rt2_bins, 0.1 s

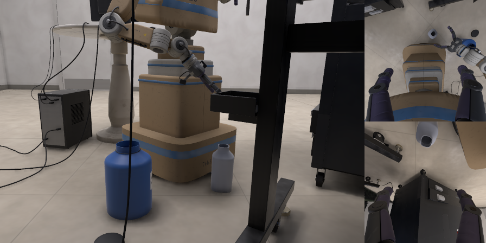R 337 -140 434, 44 53 -73, -77 63 0, 126, tips 0 -74 146, 0 74 147. L 283 -19 816, 0 0 -100, 0 -100 0, 126, tips 0 75 146, 0 -74 147. Camera 968 -1010 547, -67 71 -22, 73 69 2

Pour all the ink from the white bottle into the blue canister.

0 128 128 120 128 128 128 0 128 128 128 128 128 128 128 128 120 128 129 128 0 128 128 128 128 128 128
